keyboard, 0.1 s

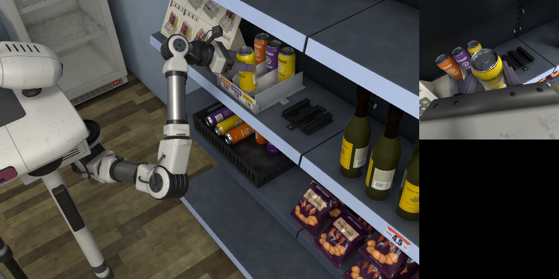R 32 731 1109, 87 44 23, 26 -1 -96, 52. Base. Camera 1259, -7 68 73, 99 11 0

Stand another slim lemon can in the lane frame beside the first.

> d14 f4 w10 e1 j1 x10
